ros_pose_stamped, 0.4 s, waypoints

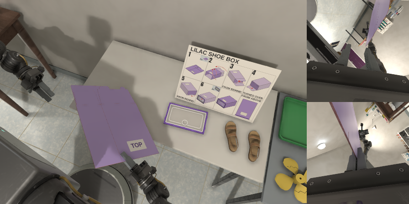R 298 -179 903, 24 95 22, -48 31 -82, 1. L 329 225 983, -13 -90 -42, 41 -44 80, 36. Base. Camera 182 -410 1798, 39 25 -88, 53 -85 -1
right_pose: {position: {x: 0.2981, y: -0.1788, z: 0.9035}, orientation: {x: -0.573, y: 0.251, z: 0.128, w: 0.770}}
right_gripper: {position: 0.0010}
left_pose: {position: {x: 0.3291, y: 0.2248, z: 0.9833}, orientation: {x: 0.831, y: 0.143, z: -0.164, w: 0.511}}
left_gripper: {position: 0.0358}
base: {forward: 0.0000, left: 0.0000, turn_left: 0.000}

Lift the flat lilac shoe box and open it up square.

right_pose: {position: {x: 0.3608, y: -0.1924, z: 0.9214}, orientation: {x: -0.539, y: 0.228, z: 0.354, w: 0.730}}
right_gripper: {position: 0.0000}
left_pose: {position: {x: 0.3812, y: 0.2389, z: 0.9800}, orientation: {x: 0.702, y: 0.286, z: -0.306, w: 0.576}}
